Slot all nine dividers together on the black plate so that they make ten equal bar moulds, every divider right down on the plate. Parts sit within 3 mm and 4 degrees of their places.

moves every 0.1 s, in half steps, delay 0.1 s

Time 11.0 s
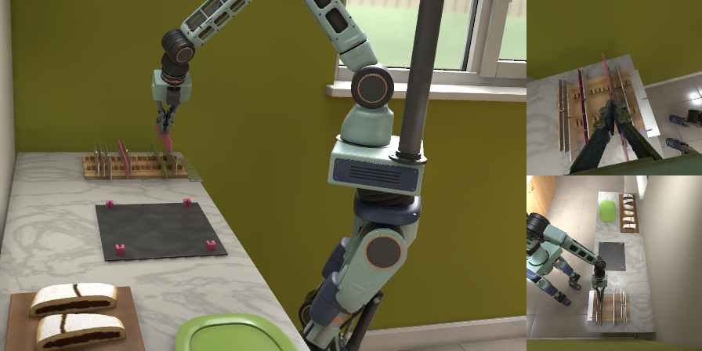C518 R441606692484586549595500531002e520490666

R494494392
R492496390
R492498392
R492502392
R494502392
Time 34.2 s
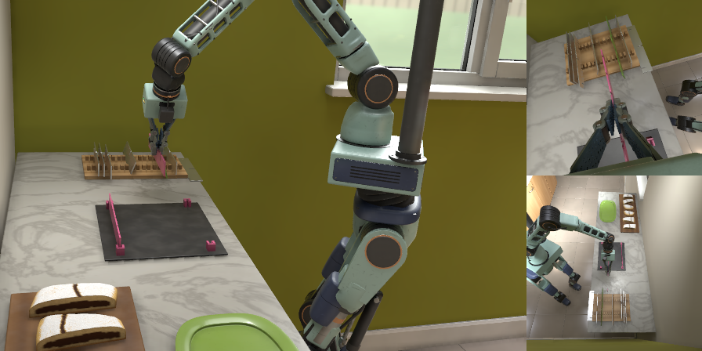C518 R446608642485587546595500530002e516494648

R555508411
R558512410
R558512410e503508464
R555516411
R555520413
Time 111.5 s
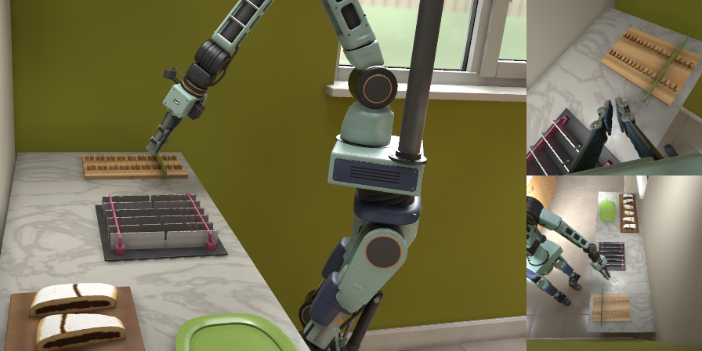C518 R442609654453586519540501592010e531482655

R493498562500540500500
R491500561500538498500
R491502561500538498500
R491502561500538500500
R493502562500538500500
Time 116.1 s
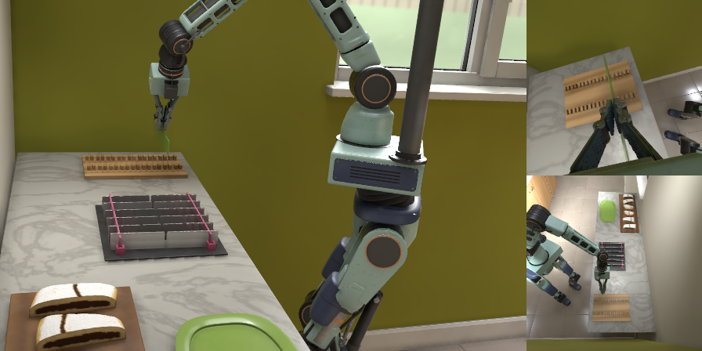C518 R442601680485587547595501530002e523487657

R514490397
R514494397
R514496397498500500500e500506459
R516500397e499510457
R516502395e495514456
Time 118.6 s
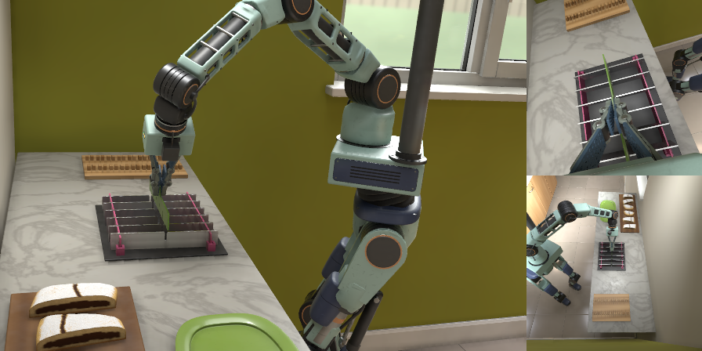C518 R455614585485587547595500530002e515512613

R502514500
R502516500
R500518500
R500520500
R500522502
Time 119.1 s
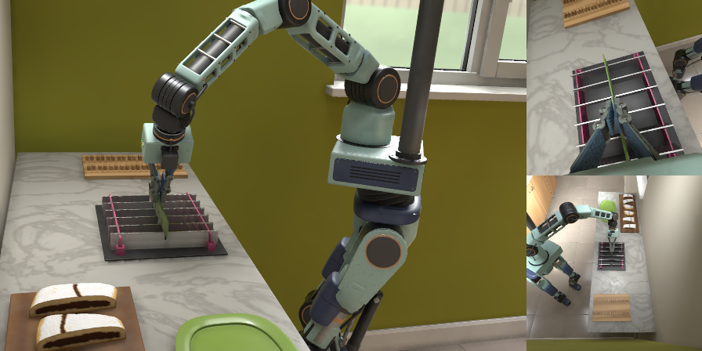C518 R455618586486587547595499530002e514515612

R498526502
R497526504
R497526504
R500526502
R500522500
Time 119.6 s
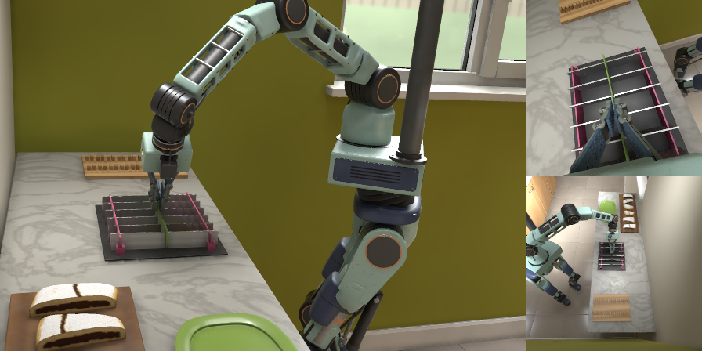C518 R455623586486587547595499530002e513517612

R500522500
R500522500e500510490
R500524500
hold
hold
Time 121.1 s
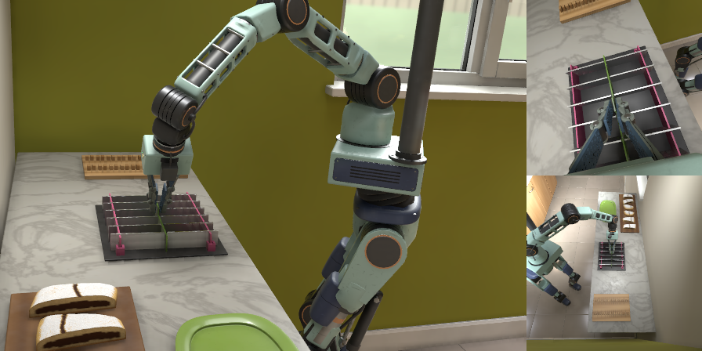C518 R455623586485587547595500531010e514516611

R519428490500500498540
R540418476500500500540
R559418461500500500540
R571430456500502500540e545464489
R573444454502500500540
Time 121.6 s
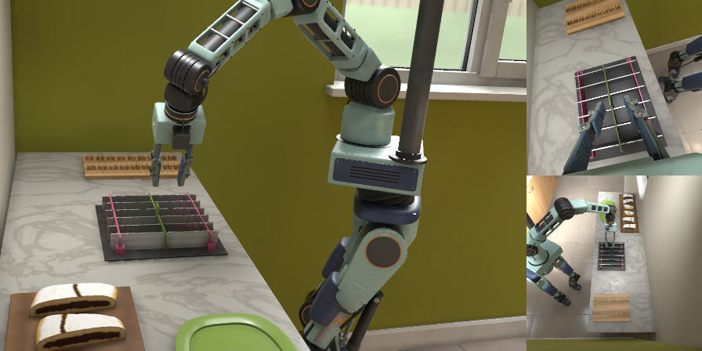C518 R462604581485587546595500531049e520506613

R570456458502500500540
R552474468500500498540
R531490480500502498540
R512500490500502498532
R505502497
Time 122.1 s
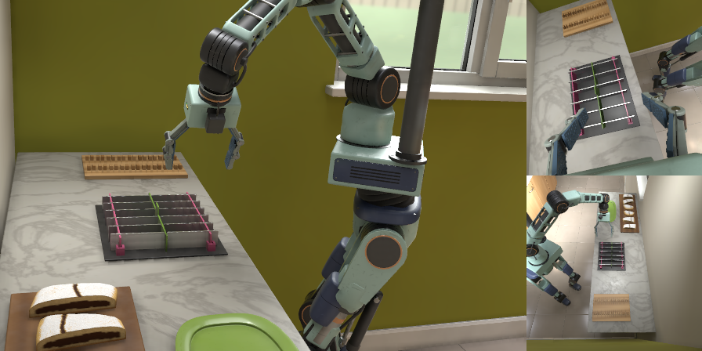C518 R478594572485587547595500530120e528501611

hold
hold
hold
hold
hold
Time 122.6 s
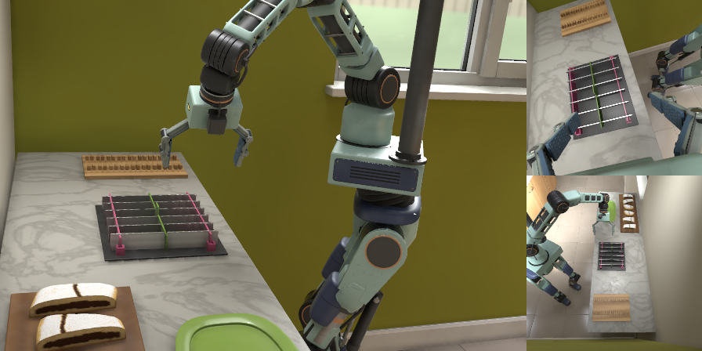C518 R478594571486587547595499530138e528502610

hold
hold
hold
hold
hold
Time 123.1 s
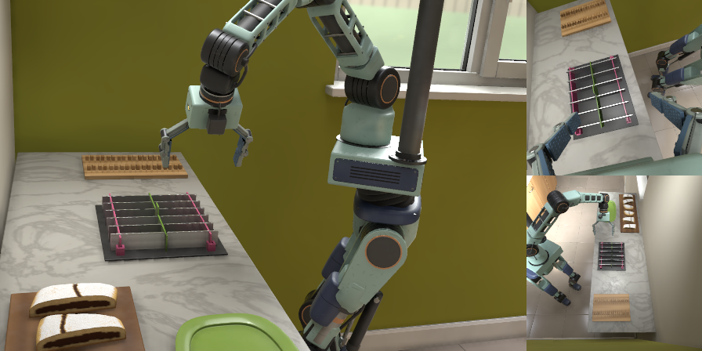C518 R478594571486587547595499530138e528502610

done
